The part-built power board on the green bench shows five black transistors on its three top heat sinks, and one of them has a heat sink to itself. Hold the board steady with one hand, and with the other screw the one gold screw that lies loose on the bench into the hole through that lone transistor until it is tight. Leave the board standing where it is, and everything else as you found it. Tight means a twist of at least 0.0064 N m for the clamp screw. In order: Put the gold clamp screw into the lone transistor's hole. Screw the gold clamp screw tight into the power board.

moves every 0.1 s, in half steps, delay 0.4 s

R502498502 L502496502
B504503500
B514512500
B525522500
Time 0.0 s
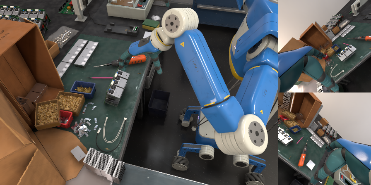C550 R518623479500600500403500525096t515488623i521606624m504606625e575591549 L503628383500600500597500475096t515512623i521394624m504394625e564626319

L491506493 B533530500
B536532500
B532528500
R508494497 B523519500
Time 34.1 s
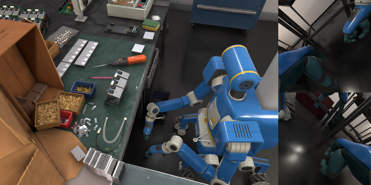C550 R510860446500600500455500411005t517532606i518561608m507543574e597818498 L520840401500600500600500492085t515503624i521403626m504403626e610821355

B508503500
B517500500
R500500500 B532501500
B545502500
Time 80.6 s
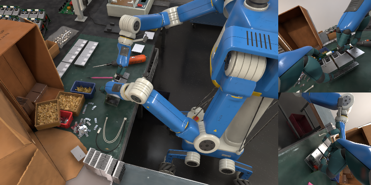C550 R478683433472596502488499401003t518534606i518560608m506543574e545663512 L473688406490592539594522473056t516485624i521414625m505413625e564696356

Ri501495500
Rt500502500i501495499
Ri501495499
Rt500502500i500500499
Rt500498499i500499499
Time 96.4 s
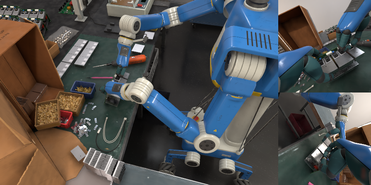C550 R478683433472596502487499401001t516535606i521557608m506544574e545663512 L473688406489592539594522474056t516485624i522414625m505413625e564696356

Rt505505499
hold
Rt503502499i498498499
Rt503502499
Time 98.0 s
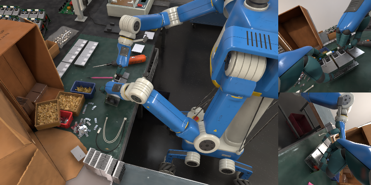C550 R478683433472596502487499401000t519536606i519554608m506544574e545663512 L473688406489592539594522474056t516485624i522414625m505413626e564696356

Rt494502500i505496500
Rt499504499i501496499
Rt503506499i497494498
Rt505506499i496494498
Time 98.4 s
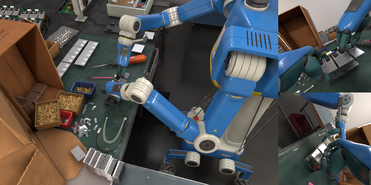C550 R478683433472596502487499401000t514535606i523557608m506544574e545663512 L473688406489592539594522474056t516485624i522414625m505413626e564696356

Rt504503500i497496499
hold
Rt504503498i498497498
Rt504503498i497497498
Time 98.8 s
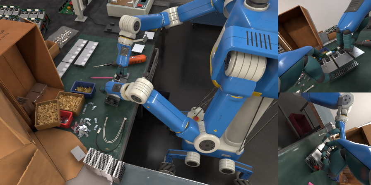C550 R478683433472596502487499401000t512540606i524551607m506544574e545663512 L473688406489592539594522474056t516485624i522414625m505413626e564696356

Rt504502498
Ri498498498
Rt505503498
Ri499497498
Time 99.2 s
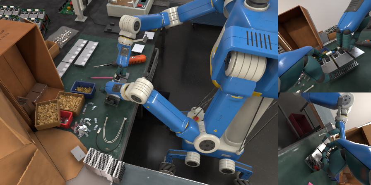C550 R478683433472596502487499401000t514539606i523551608m506544574e545663512 L473688406489592539594522474056t516485624i522414625m505413626e564696356

hold
Rt501502498i500498498
Rt501499499i500501499
Rt502497499i500505500
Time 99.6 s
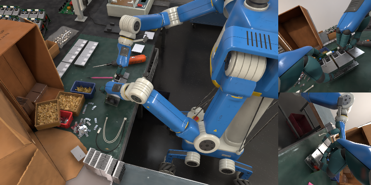C550 R478683433472596502487499401000t518538606i520553608m506544574e545663512 L473688406489592539594522474056t516485624i522414625m505413626e564696356

Rt501496500
hold
Rt499499500
Rt498500500
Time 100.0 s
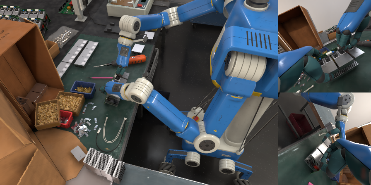C550 R478683433472596503487499401000t519537606i519554607m506544574e545663512 L473688406489592539594522474056t516485624i522414625m505413626e564696356

Rt501500500
Rt500500501
Rt499500501i499502500m500499501
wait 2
R500498502500498498500
R500498504500496498500
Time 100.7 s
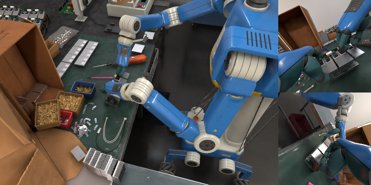C550 R478683433472596502487499401002t519534606i519558608m506544574e545663512 L473688406489592539594522474056t516485624i522414625m505413626e564696356

hold
hold
R500498500t500502500i501498500
Rt500505500i501495500
hold
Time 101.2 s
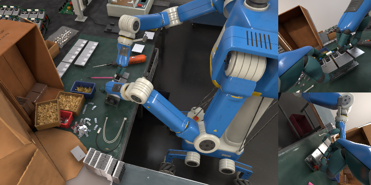C550 R478683433473596502489499401002t518534606i518560608m506543575e545662512 L473688406489592539594522474056t516485624i522414625m505413626e564696356

Ri500495500
Ri500495500
Rt500498500i500499500
R500500502t500500498i500498498m500500499
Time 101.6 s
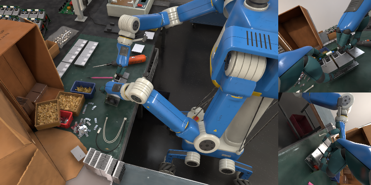C550 R478683433473596502489499401000t518538606i519557608m506543575e545662512 L473688406489592539594522474056t516485624i522414625m505413626e564696356

Rt500501498m500500497
Rt500503499i501497498
Rm500500497
Rm500500497
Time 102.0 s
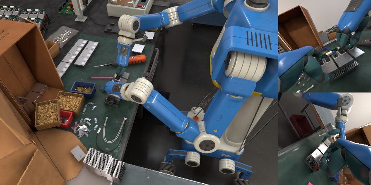C550 R478683433473596502489499401000t518538606i519554608m507543574e544662512 L473688406489592539594522474056t516485624i522414625m505413626e564696356

Rm500500497
Rm500500497
Rm500500497
hold
